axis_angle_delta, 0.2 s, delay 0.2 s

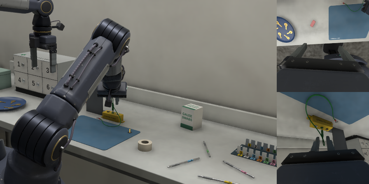R 618 127 80, 51 49 -71, -69 72 0, 22. L 394 272 228, 0 0 -100, 0 -100 0, 110. Camera -466 -1014 574, 71 65 -28, 69 -73 3

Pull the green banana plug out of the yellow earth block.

right position: 0.0 0.0 -2.0; rotation: 0.63 -0.77 0.08 0.1
left position: 0.0 0.0 0.0; rotation: 0.65 -0.76 -0.06 0.1
